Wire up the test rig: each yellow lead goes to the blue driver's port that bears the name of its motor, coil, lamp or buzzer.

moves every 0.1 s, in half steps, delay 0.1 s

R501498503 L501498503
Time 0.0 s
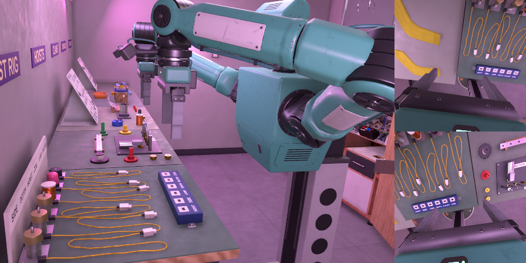C515 R460552532501600500477500597110e468511623 L491544418501600500477500597110e569504370

B495500506
B484500521
B470499539
B461498549
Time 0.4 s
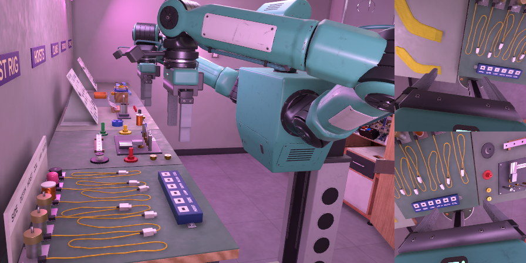C515 R462553528501600500473500596110e468511621 L497544416502600500473501596110e575504371

B461498548
B470498537
L490502502 B485499520
hold
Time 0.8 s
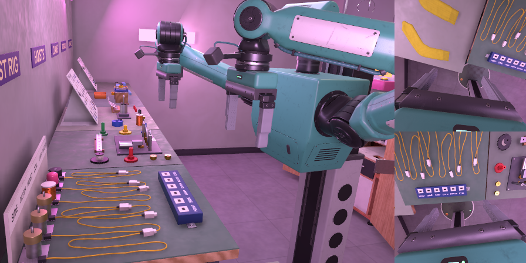C515 R480551518500600501461499592110e471511609 L529543410500600500462500592110e610504375

R488506500
hold
hold
R513492505
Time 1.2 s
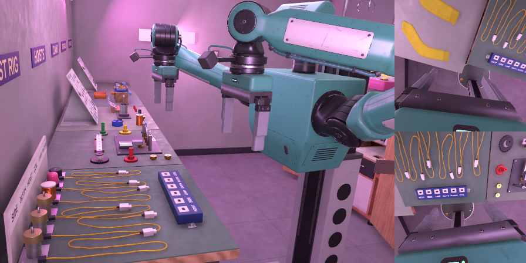C515 R477552517501600501461500592110e470511608 L526544410501600500461500592110e611504376

hold
hold
hold
hold
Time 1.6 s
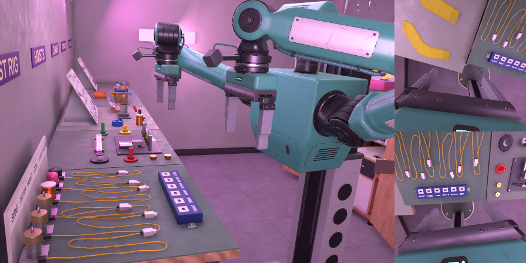C515 R478552517501600501461500592110e471511608 L527544410501600500461500592110e612505376

hold
R490504517500500500460 L493502517500500500460
R475510532501502498460 L478508534501500498460
R459518550501504494460 L465514553503498495460
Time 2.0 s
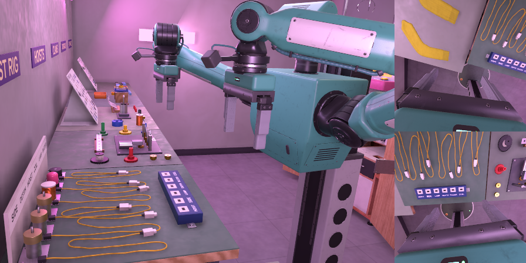C515 R477552518501600501461500592107e471511609 L527544411501600500461500592107e611504376

R448522562501506494460 L458518566505498491460e431468520
R439526573502508492461 L452524576507498488460e415464527
R436528579502508492500 L447526580508496486481e399468534
R434530582503508490500 L445530584509496484500e393478538
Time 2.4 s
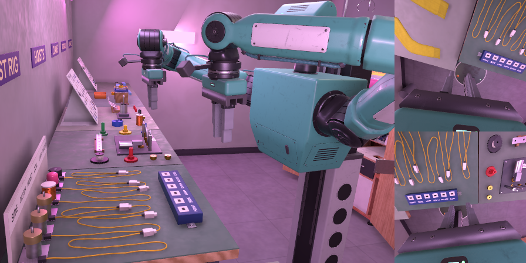C515 R465558532506600502466500594028e472518620 L516549425508600504460500592028e597498380

R432530581503508490500 L443530587510496483500e391486541
R440526572502508492500 L444532585510496483500e392494544
R451522562503506495500 L444534585509496484500e392502546
R464516546 L446534582509496484500e398510549
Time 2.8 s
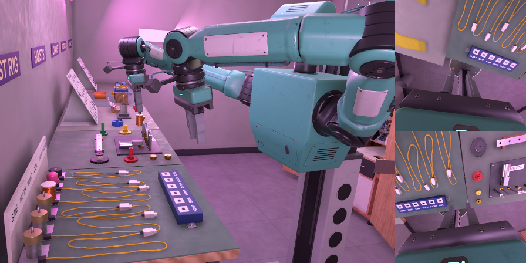C515 R452564548513599503471501596028e476524631 L504556443521597511457499590028e575494388

R475510532501502498500 L446536582509496484500e398518552
R487504518 L447538580509496484500e402526554
R497500505 L447540580511496485500e405532556
L447542580511496485500e409538561
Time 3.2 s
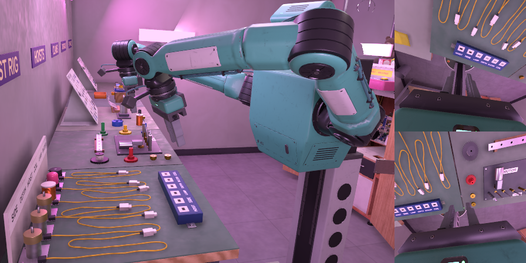C515 R446566554515599503472501596028e478526635 L492564460532593517455499589028e554497399

L448544578509496484500e413546563
L449548577509496484500e416554565
L450550575509496484500e422558568
L451554573509496484500e427564571
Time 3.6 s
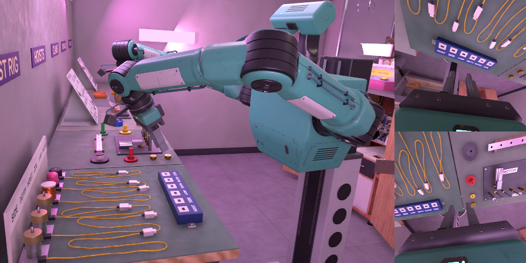C515 R446566554515599504472501596028e478526635 L482572475541588523452499588028e536506412

L455558571509496484500e433570572
L457564567509496484500e438578575
L460568562509496484500
L464574555508496486500
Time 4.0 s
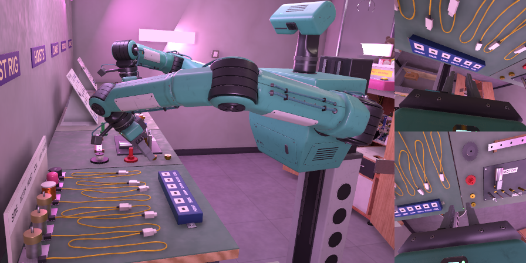C515 R446566554515599504472501596028e478526635 L470586491552580531449500586028e522519427

L470578548508496486500
L481574533506496490500
L490566522506498494500
L497552510
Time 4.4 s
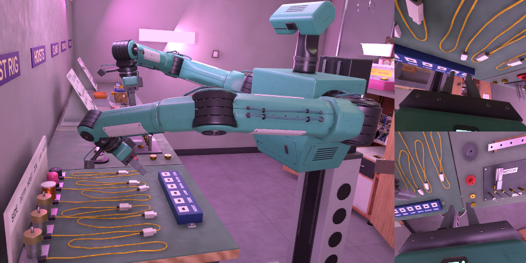C515 R446567554515599504472501596028e478526635 L463602500559572536447500585028e514537441

L501538503500500500500
L503518499e496512514
L503504499e498502511
L503498499
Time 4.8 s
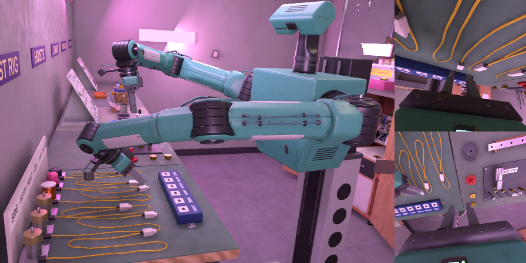C515 R447566554515599504472501596028e478526635 L463609501559572537447500585028e513544445

hold
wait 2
R504496498 L505496499
R506496497 L506496497
hold
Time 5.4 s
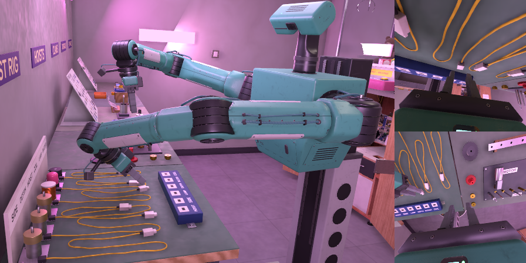C515 R447566554515599504472501596028e478526635 L463609501559572536447500585028e513543445

hold
hold
L508508502
L513520505
L512524503501500498500
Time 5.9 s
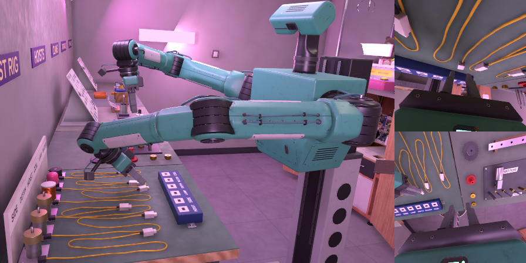C515 R447566554515599504472501596028e478526635 L463609501559572536447500585028e513543444

L509520501
L504516500
L504510500
hold
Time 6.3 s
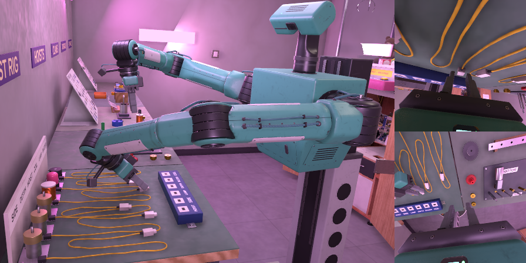C515 R447566554515599504472501596028e478526635 L465614502560571537447500585028e513546444

L503500499
L503500499500500500472
hold
hold
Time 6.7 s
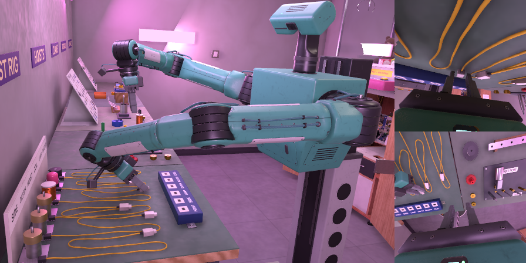C515 R447566554515599504472501596028e478526635 L465615502560571537447500585024e513547445

hold
L504494498
L504480500501500503500
L504464500498502508500
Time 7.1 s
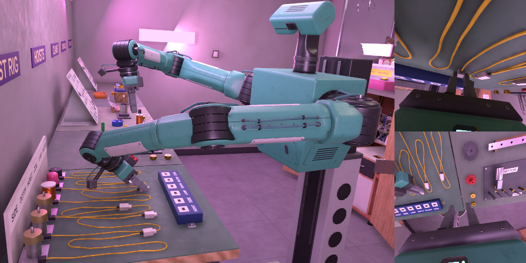C515 R447566554515599504472501596028e478526635 L465615502560571537447500585016e513547444

L504456500492502518500
L506454501487504530500e509424477
L507456504484506535500
L506458506484506535500
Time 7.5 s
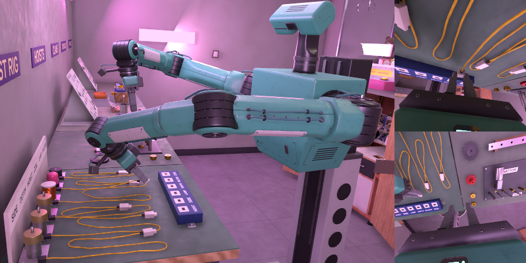C515 R447566554515599504472501596028e478526635 L465607502551580532449498586016e515536440

L507460508484504535500
L509460508485504538500
L515460511485506538500
L515462513484506535500e525420510
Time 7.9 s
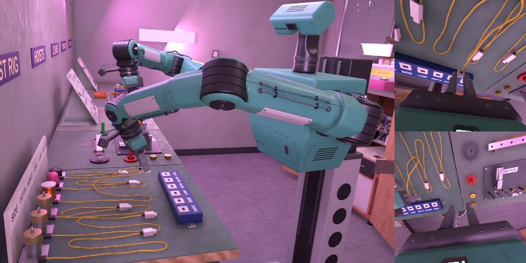C515 R447566554515599504472501596028e478526635 L467599504529593520453496588016e519518436

L516466516484506535500
L519468520484506535500
L522472522484506535500
L524476523484504535500
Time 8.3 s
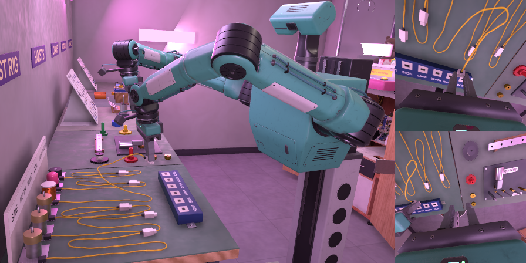C515 R447566554515599504472501596028e478526635 L470593507505600508458494591016e524501439

L527482525486506536500
L529486526485506538500e532426569
L531494527483506537500e530436580
L530502529484504535500e519460571
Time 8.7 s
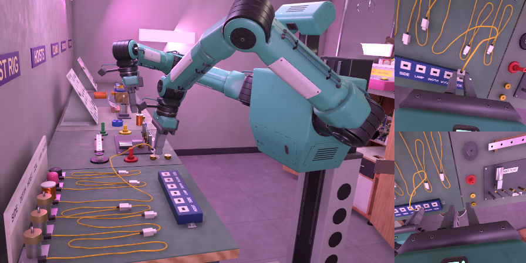C515 R447566554515599504472501596028e478526635 L474589512479598497463494593016e531485449

L526512527484504535500e503488555
L524518523484506535500e489506547
L521524519484506535500e479522541
L519528515486504536500e469538538
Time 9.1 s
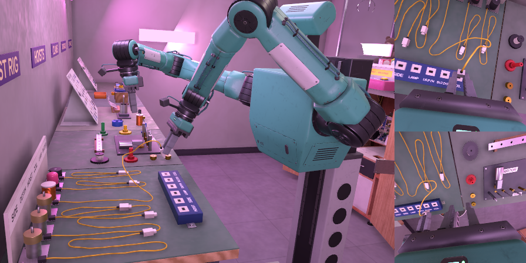C515 R447566554515599504472501596028e478526634 L480591518454588487468497595016e533480462

L515534513486504536500e463550541
L512536511486504531500e461554540
L508532507491504520500e467552525
L505524503497502510500e476542502
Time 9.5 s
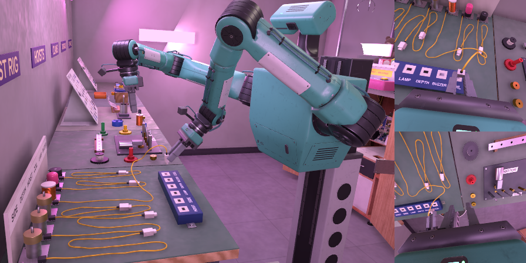C515 R447566554515599504472501596028e478526634 L482598521434572481472500596016e527489471

L504516498e481534489
L504508498e486526485
Le491514488
hold
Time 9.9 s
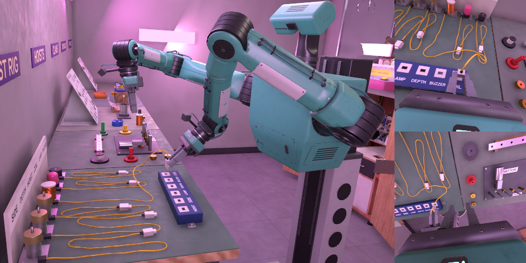C515 R447566554515599504472501596028e478526634 L483602521431569480473500596016e523495470

hold
hold
L500504493e494514490
L500510488e488524481
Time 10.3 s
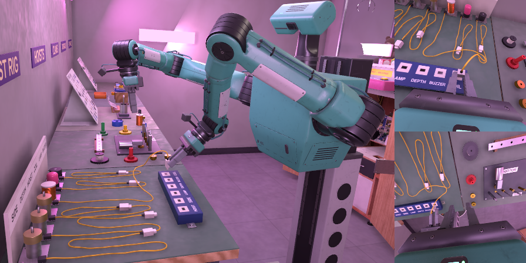C515 R447566554515599504472501596028e478526634 L483603521431569481473500596016e522496469

L499514490e484530479
L503512495e486532485
L503510499e487532483
L503510499e487532486
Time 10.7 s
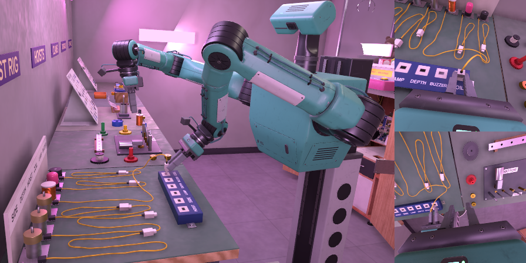C515 R447566554515599504472501596028e478526634 L482606520431569480473500596016e520501465

R503496499 L503514499e486534488
L503518499e486536488
L503526499e485542487
L501532498500498496500e485544487
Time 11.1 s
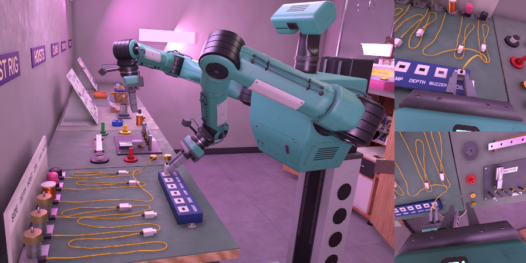C515 R447566554515599504472501596028e478526634 L482606520429568480473500596016e517506463

L501534498
L501532498
L501522498e494522478
L502512497e495522472
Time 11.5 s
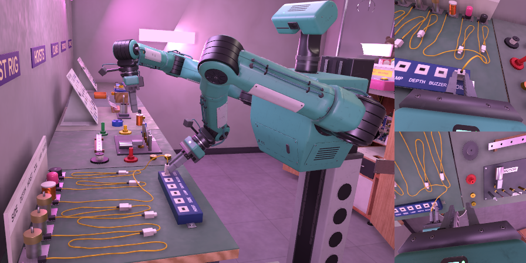C515 R447566554514599504472501596028e478526634 L482607520428566479472500596016e516510462

L502510497e497516477
hold
hold
hold
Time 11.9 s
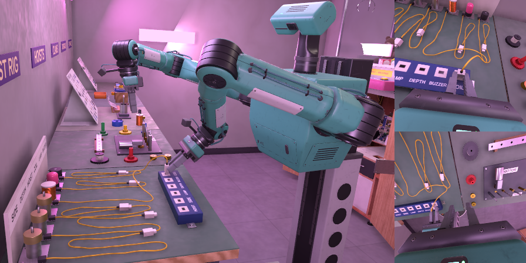C515 R447566554515599504472501596028e478526634 L482607520430568479472500596016e516511459

L501498498
L501488498
L501482498
L504480498
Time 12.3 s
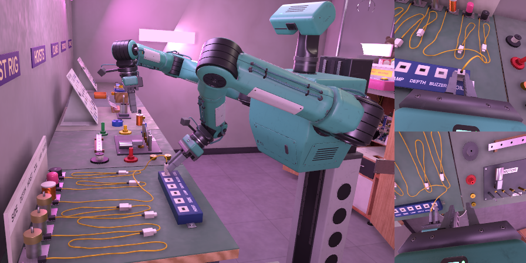C515 R447566554515599504472501596028e478526634 L482606520431569479472501596016e516511458

L504484500
L503490499
hold
hold
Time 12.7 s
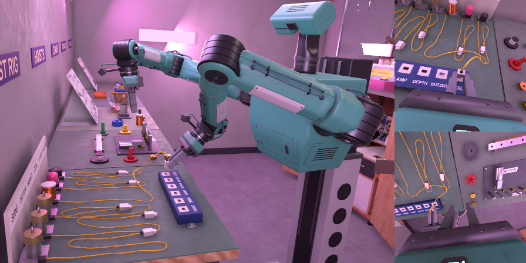C515 R447566554515599504472501596028e478526634 L482603520431569479472500596016e517509457

hold
hold
L504504500502500501500
L503510499503500499500
L503514499
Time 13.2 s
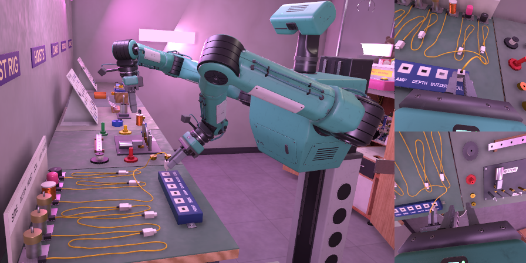C515 R447566554515599504472501596028e478526634 L482603520431569480472500596016e517509457

L503512499
L503510499
L503510499
L503512499e493520496
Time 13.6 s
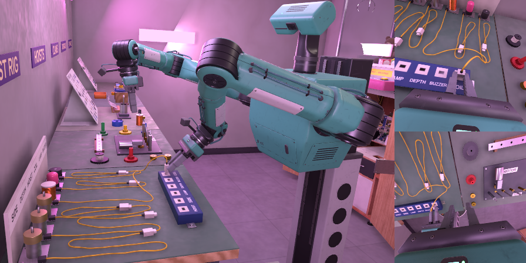C515 R447566554515599504472501596028e478526634 L482606520431570480472500596016e516511457

L504518500e491532492
L505524499e489540487
L505530499e490544490
L504526498e494530487
